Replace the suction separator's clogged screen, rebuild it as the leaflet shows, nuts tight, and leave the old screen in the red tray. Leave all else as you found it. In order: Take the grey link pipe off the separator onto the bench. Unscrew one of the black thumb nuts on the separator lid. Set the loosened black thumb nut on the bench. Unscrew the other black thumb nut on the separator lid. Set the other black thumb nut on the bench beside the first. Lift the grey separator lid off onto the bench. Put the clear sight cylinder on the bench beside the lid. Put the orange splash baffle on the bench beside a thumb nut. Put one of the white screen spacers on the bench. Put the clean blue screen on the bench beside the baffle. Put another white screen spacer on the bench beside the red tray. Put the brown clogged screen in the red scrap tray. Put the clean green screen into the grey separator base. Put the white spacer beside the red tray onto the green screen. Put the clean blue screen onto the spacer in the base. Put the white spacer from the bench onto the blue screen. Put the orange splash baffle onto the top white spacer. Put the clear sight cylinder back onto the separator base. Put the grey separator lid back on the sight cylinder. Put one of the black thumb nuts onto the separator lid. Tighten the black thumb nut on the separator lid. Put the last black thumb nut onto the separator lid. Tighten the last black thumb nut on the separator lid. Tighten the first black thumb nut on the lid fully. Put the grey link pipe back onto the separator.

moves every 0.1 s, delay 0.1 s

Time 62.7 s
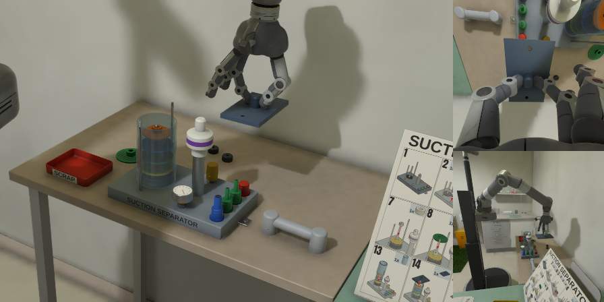C528 R529639574499600499412499547018t500478675i530596676m500519678r470595676e478525503

R527544505e513542514
R522545505e511543513
R517548504e507541512
R513548502e506540510
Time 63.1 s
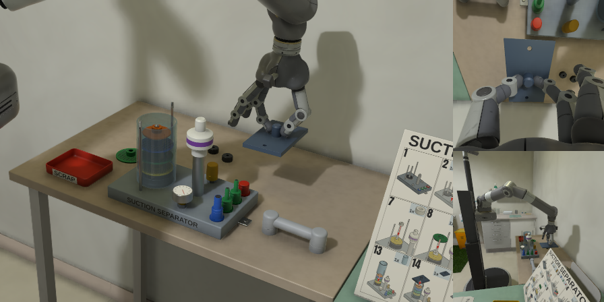C528 R542658577498600499412499547018t500478675i530596676m500519678r470595676e484545510

R508543502e503534507
R504537502
R502528501
R501520501t500510496i500499500m500482492
